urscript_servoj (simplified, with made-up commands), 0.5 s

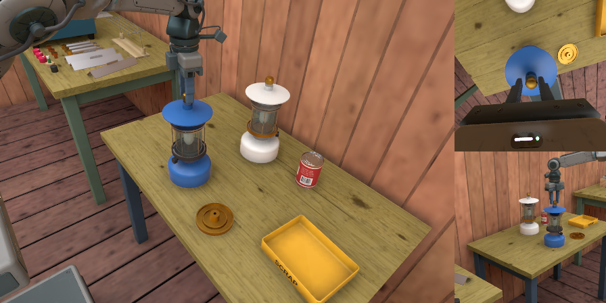R joints 32 43 54 80 -36 75 -141, 635 2 280, 0 -1 -100, -25 -97 1, 33. Torso joints 403. Base. Camera 256 -586 661, 52 57 -63, 77 -64 5
servoj([0.5511, 0.7548, 0.9480, 1.3935, -0.6236, 1.3091, -2.4580])
rq_move(178)
set_torso([0.403])
set_base([0.000, 0.000, 0.0000])

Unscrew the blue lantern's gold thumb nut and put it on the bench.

servoj([0.4153, 0.6580, 0.6732, 1.3940, -0.4232, 1.2364, -1.4101])
set_base([0.000, 0.000, -0.0006])
